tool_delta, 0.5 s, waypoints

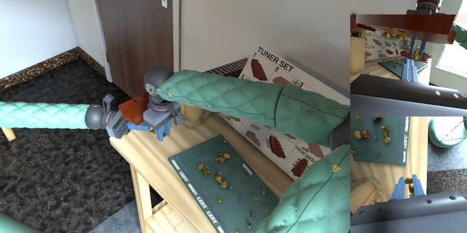R -42 763 677, 0 100 -1, -67 0 -75, 21. L -101 786 731, 90 -17 -40, -41 0 -91, 0. Base. Camera 1719, -1 71 70, 100 1 0

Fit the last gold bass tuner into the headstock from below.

R464496491501499515479 L500500500500500500500 B500500500
